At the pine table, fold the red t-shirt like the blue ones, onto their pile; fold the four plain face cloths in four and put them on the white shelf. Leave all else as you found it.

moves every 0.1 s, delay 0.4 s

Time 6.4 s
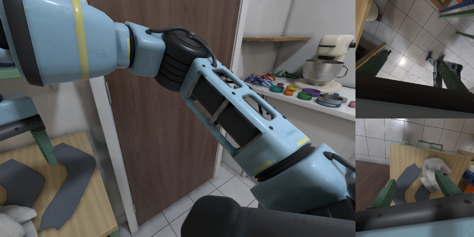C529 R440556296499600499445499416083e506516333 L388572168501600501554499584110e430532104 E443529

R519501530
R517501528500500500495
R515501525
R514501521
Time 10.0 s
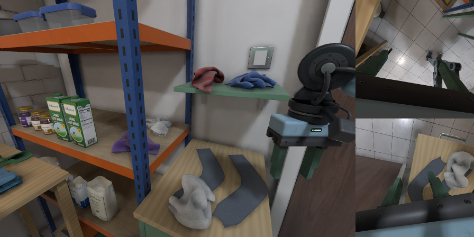C520 R563561318499600500400499501055e619526269 L391575291500600500600500500110e359535222 E500520

B497535575
B497536577
B497537578
B497537578
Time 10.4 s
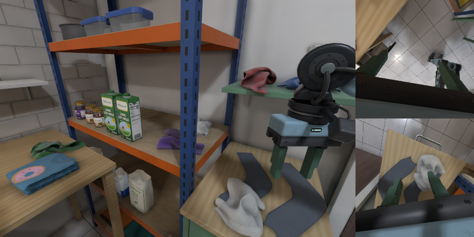C520 R563561318499600500400499501055e619526269 L391575291501600500600499500110e360535222 E500520

B497536577
B497534573
B497532569
B497529563
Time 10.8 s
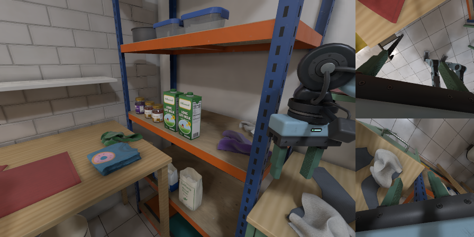C520 R563561318499600500400499501055e620526269 L391576291501600500600499500110e360535222 E500520

B498526556
B499522548
B499518539
B499514529
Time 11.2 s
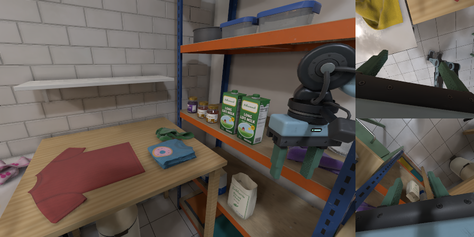C520 R563561318499600500400499501055e620526269 L391576291501600500600499500110e360535222 E500520

B500509519
B500504509
R501500501500500500500 B504500504
B513498505
